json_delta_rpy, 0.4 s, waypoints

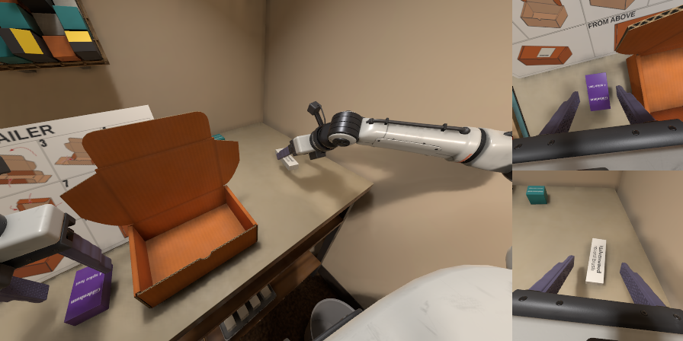R 567 -393 880, 72 -9 -68, -12 -99 0, 98. L 392 196 888, 17 1 -99, 6 -100 0, 78. Base. Camera 147 -38 1219, 71 -34 -62, -44 -90 0

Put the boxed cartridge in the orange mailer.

{"right": {"position": {"x": 6.1, "y": 2.9, "z": 29.7}, "rotation": {"roll": -0.1, "pitch": -0.3, "yaw": 0.0}}, "left": {"position": {"x": -0.1, "y": -0.1, "z": 0.0}, "rotation": {"roll": -0.2, "pitch": -0.4, "yaw": 0.0}}}
